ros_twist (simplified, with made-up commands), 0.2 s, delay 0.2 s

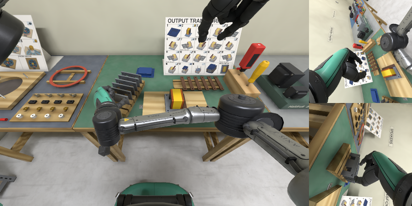R 456 149 102, 80 -29 -52, 38 92 6, 26, tips 15 18 125, 15 75 125, 6 44 74, -10 40 66, -21 39 60. L 402 -121 354, 42 8 -90, -20 98 0, 15, tips 15 -26 124, 15 -68 126, 6 -44 74, -10 -40 66, -22 -39 59. Base. Head 0 42. Camera 147 0 447, 63 0 -77, 0 -100 0

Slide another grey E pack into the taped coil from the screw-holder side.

right_twist: {linear: {x: 0.012, y: 0.033, z: -0.038}, angular: {x: -0.10, y: -0.16, z: 0.07}}
right_gripper: {position: 0.026}
right_thumb: {thumb_x: 0.000, thumb_y: 0.000, thumb_z: 0.000}
right_index: {index_x: 0.000, index_y: 0.000, index_z: 0.000}
right_middle: {middle_x: 0.000, middle_y: 0.000, middle_z: 0.000}
right_ring: {ring_x: 0.000, ring_y: 0.000, ring_z: 0.000}
right_little: {little_x: 0.000, little_y: 0.000, little_z: 0.000}
left_twist: {linear: {x: 0.000, y: 0.000, z: 0.000}, angular: {x: 0.00, y: 0.00, z: 0.00}}
left_gripper: {position: 0.015}
left_thumb: {thumb_x: 0.000, thumb_y: 0.000, thumb_z: 0.000}
left_index: {index_x: 0.000, index_y: 0.000, index_z: 0.000}
left_middle: {middle_x: 0.000, middle_y: 0.000, middle_z: 0.000}
left_ring: {ring_x: 0.000, ring_y: 0.000, ring_z: 0.000}
left_little: {little_x: 0.000, little_y: 0.000, little_z: 0.000}
cmd_vel: {linear: {x: 0.000, y: 0.000}, angular: {z: 0.00}}
head: {pan: 0.00, tilt: 0.00}
